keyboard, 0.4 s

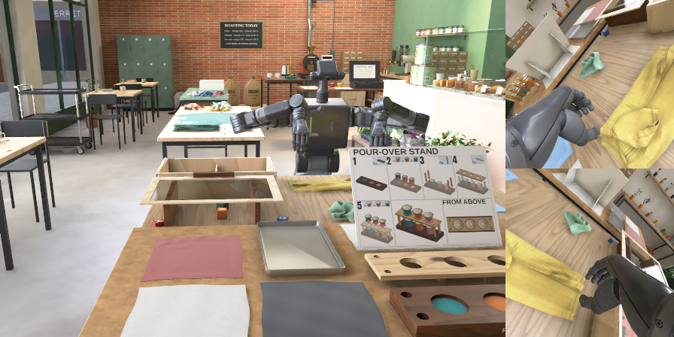R 228 428 1909, 0 100 0, 2 0 -100, 32, tips 15 23 124, 21 71 125, 4 71 125, -13 71 122, -28 72 109. L 527 428 1865, 0 100 0, 32 0 95, 32, tips 15 -23 124, 21 -70 125, 4 -71 125, -13 -71 122, -27 -72 109. Base. Camera 1391, 0 26 97, 100 0 0

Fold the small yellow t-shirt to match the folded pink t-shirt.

R> w1 L> r1 w1 B 29 8 -5.0
